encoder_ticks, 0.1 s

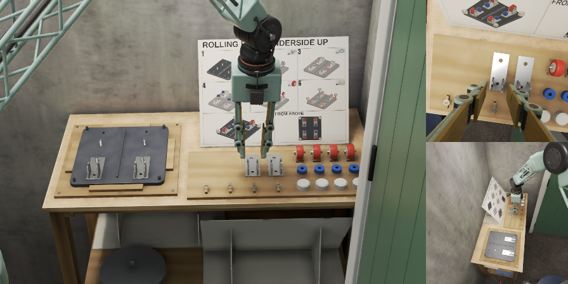R joints 53 48 95 1 38 -53, 533 -652 92, 0 2 -100, 0 -100 -2, 42. Torso joints 145. Base. Camera -916 -569 1145, 81 1 -58, 0 -100 -2
2646,2589,3133,2057,2482,1440,42,145,0,0,2048

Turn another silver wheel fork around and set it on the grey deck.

2643,2590,3145,2048,2457,1449,42,145,0,0,2048
